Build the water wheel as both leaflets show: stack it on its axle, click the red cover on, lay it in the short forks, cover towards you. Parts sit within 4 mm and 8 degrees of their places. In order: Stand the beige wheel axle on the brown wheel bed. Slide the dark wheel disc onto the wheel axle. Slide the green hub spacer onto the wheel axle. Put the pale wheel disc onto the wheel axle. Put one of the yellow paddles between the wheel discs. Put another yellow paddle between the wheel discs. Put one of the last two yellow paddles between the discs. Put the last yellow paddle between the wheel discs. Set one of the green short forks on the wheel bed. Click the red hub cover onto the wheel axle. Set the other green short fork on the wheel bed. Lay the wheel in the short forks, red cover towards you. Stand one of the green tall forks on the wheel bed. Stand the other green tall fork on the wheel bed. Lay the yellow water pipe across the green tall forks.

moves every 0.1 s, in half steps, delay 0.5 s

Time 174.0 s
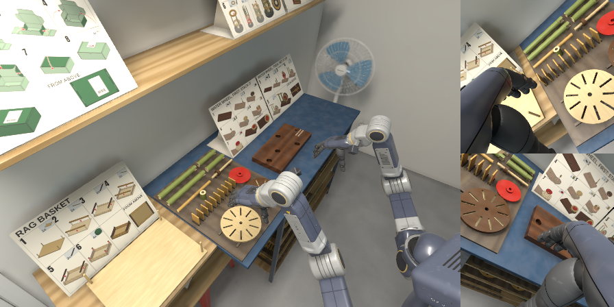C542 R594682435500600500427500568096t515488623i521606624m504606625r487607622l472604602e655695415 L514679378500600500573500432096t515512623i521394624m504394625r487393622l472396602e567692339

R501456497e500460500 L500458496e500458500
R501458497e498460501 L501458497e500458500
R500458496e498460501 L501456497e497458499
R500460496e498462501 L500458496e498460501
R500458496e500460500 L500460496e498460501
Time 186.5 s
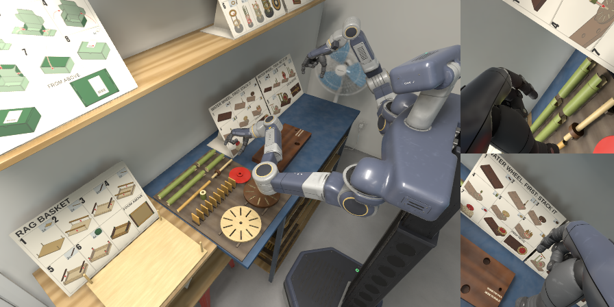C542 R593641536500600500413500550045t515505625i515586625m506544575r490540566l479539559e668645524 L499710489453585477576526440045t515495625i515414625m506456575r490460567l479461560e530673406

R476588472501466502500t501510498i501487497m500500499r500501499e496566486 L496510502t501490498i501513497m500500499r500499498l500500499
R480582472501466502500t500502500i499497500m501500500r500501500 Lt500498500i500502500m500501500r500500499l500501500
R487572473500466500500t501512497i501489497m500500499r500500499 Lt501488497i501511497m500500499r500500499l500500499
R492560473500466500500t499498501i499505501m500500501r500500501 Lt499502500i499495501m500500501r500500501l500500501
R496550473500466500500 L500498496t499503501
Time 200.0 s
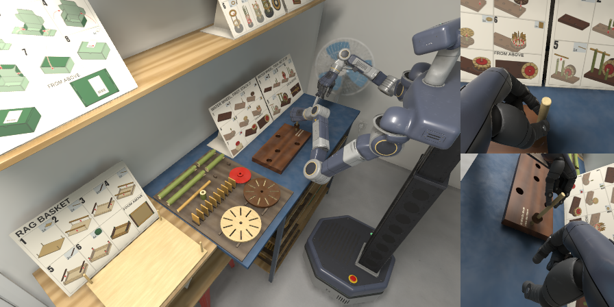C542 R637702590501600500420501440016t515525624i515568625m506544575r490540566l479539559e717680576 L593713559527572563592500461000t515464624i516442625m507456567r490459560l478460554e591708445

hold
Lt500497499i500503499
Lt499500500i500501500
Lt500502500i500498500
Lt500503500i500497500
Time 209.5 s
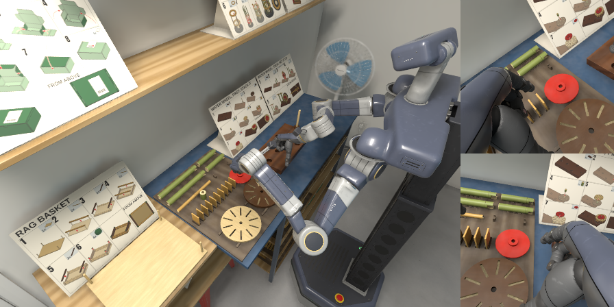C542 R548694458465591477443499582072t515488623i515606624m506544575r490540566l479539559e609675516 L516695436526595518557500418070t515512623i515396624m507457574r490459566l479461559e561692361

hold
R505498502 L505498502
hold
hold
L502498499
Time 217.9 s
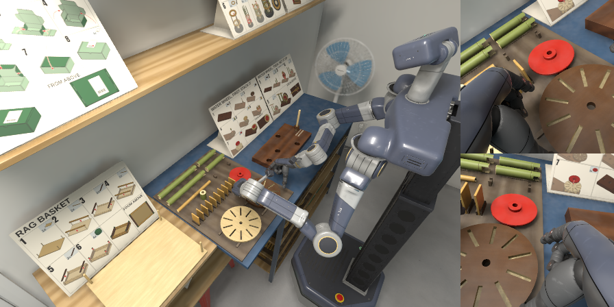C542 R549731458465591476443500582072t515488623i515606624m506544575r490540566l479539559e619692517 L516731436525595518557500418070t515512623i515396624m507457574r490459566l479461559e579709367

R496510497 L508512503
R493502494 L512502506
R493500494 L512498506
R496498495 L511498504
R498498496 L509498505i501498499
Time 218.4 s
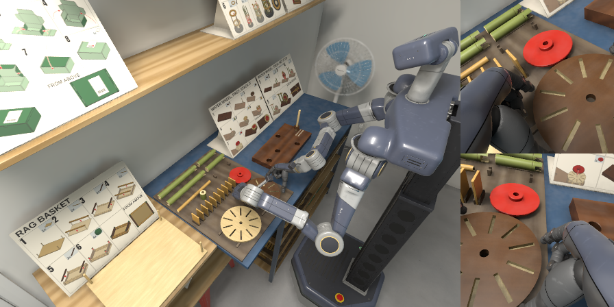C542 R549739458465591476443500582072t515488623i515606624m506544575r490540566l479539559e621695516 L517739436526595518557500418070t515512623i515396624m507457574r490459566l479461559e582712369

R496498497 L510498506
Rt502501501 Lt502500500
Rt503502501i502498501 L508500503500500500500i502497499
R501498497t504503501 Li503497499
Lt503499500
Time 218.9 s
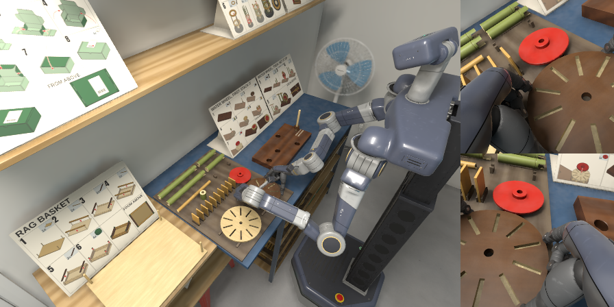C542 R547741457465591476443500582073t514487623i515606623m506544575r490540566l479539559e620694514 L518741437525595518557500418071t514512623i514396624m507457574r490459566l479461559e584713370

Rt505504502i503497502 L506498504500502500500t504499500
Li503497499
Rt506504502i503496502 Lt504499500
Rt506505502 Lt505498501
Lt505496501i503497499
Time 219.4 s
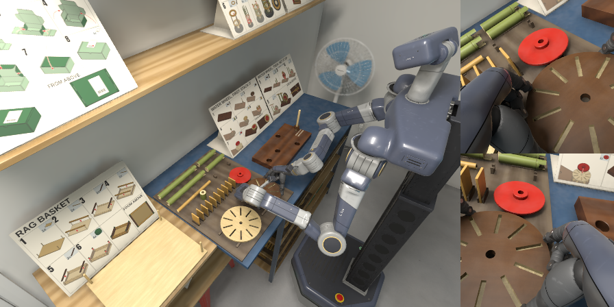C542 R546741457466591476443500582075t513486622i514607623m506544575r490540566l479539559e619694514 L519741437525595518558500418072t513513622i514395624m507457574r490459566l479461559e584713370

Rt505506502 Lt506495501
Ri503496502 Lt506496501
Rt505506502 Lt506497501i503498499
R499494498 L509496505
R499482498t506507502i503495502 L509484505i503499500
R501466497i503494502 L510468506t506497502
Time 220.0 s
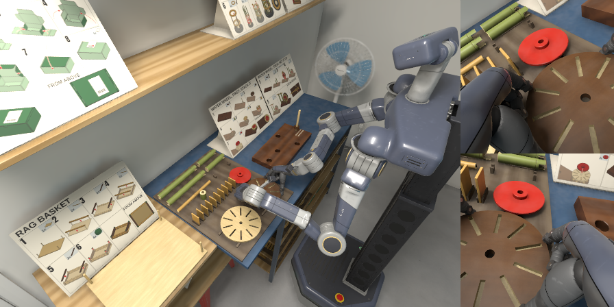C542 R546741457466591476443500582075t514486622i515607623m506544575r490540566l479539559e619694514 L519741437524595517558500418071t514512622i515394624m507457574r490459566l479461559e584713370

R504444505e491480513 L513446514t506497501
R510428517e494476525 L519430526t507497501
R520426537i503493503e508480540 L529428546i502501500
R530432554t507507502e523484553 L541432563
R539440568i503492503e535486561 L547440575i502502501
R541446573t507508502e545488563 L552448582
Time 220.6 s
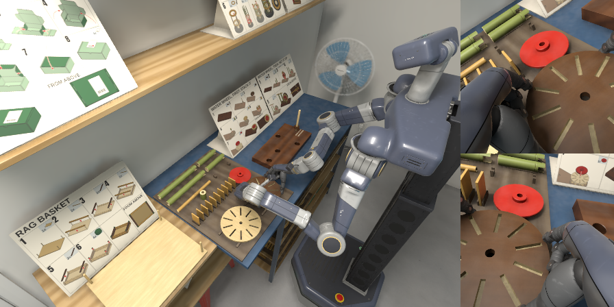C542 R547738457466591476443500582074t514487622i515607623m506544575r490540566l479539559e619694514 L519738437524595517558500418071t514511622i516393623m507457574r490459566l479461559e583712369

R544452574t506507502e553490561 L553452583i502502500
R544452574t506506501i502492503e559490558 L553452583t508497501
R542454575t506505501e562488557 L554454585
R543456577i502491503e570490555 L554458585i501502500
R544460579e577490550 L556460586
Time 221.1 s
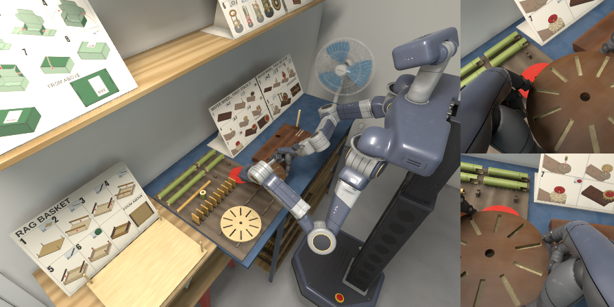C542 R553720469465591476443500582074t515487622i516607623m506544575r490540566l479539559e623689526 L525720449524595517558500418071t514511622i516393623m507457574r490459566l479461559e574708370

R547464580e585488544 L557462588i502500500
R548468581e593488538 L558468590502500499500
R547470580e596494530 L558472590
R547474580e601494521 L558474590i503499499
R546478582499498503500t507503500e606494509 L558478590
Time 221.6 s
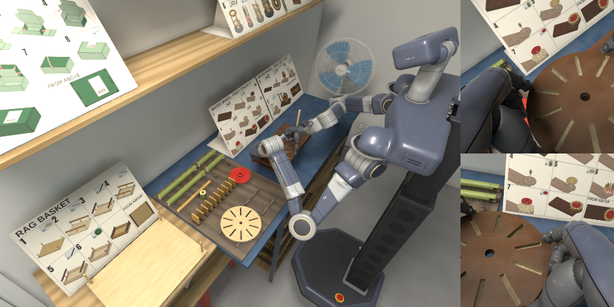C542 R565708491465591476443500582072t515488622i515607623m506544575r490540566l479539559e640686543 L537708472524595517557500418072t515512622i515394624m507457574r490459566l479461559e559702379

R546484582e606498499 L558482590t507496500i503498499
R548488581t506503501i503491503e596500488 L559486592t506497500
R548490581t505503501e591500481 L559490592i503498499
R547494580t504504501e582500477 L558492590t503497501
R547496580e574500474 L556494591t501496501i503498499
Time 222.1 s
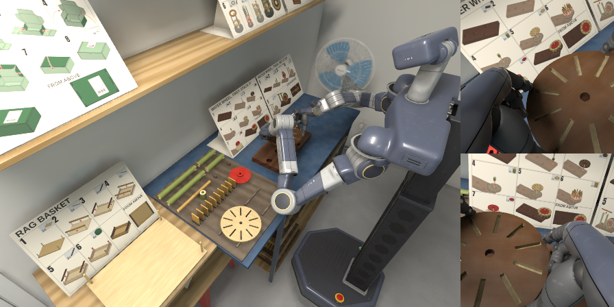C542 R578700515465591476443500582072t514488623i515606623m506544575r490540566l479539559e667683552 L550700495524596517558500418072t515512622i515394624m507457574r490459566l479461559e547694399

R547498580e562500473 L556496591i503498499
R548498581i503492502e552498473 L557498588t505496501
R545498581i503491502e542496478 L557496588t503497501i503498499
R542498575 L553496583t506498500
R537498564i502491503 L548496573
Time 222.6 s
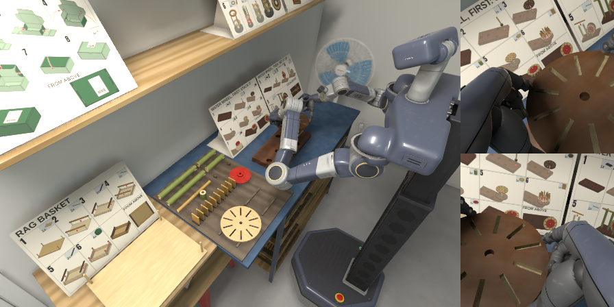C542 R591697539465590476443500582072t515487622i515605624m506544575r490540566l479539559e695683549 L563698520525596517558499418072t515512622i515393623m507457574r490459566l479461559e545686423

R525498543500498500500i503490503 L537496551
R513496523i503488503 L526494532t502497501
R504496505i503488503 Lt505497501
Ri503489503 Lt507497501
L507494501502500499500t507496501
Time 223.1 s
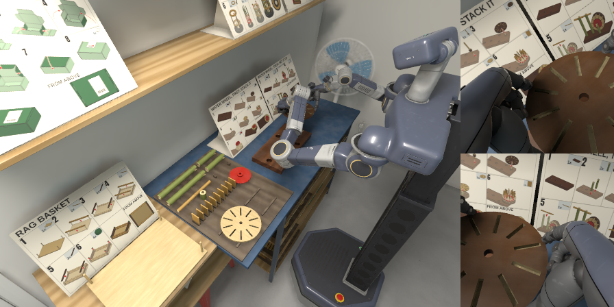C542 R604697564465590476443500582071t516489622i515604624m506544575r490540566l479539559e709682542 L576698544524596516558499418071t512511622i515392623m507457574r490459566l479461559e553678445

Lt502495502
Lt505495502i502498499
Lt508496502i502498499
Lt505496502i502498499
Lt509496502
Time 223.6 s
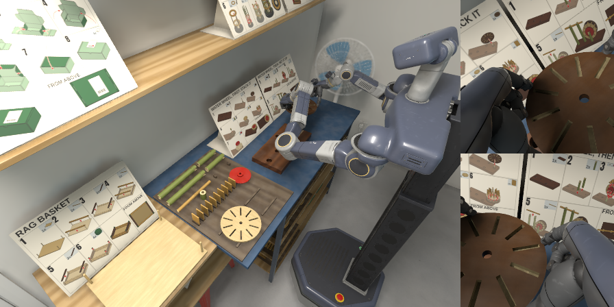C542 R609697572465591475443500582069t516488622i515601625m506544575r490540566l479539559e711682541 L580698552524596517558500418073t512512621i516393623m507457574r490459566l479461559e557676451

hold
Lt509496501
Lt507496501
Lt507496501i501497498
hold
Lt505495502
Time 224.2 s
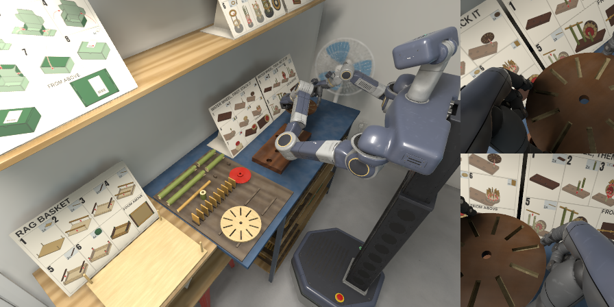C542 R609697572465591476443500582069t515489622i515600625m506544575r490540566l479539559e711682541 L580698552524596517558500418073t511513622i516393623m507457574r490459566l479461559e557676451

Lt507495502
Ri502491502 Lt508496502
Lt507496502
Lt506496501
Lt508496501
Lt503495501
Lt504495502
Lt508496502
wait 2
Li501498499
hold
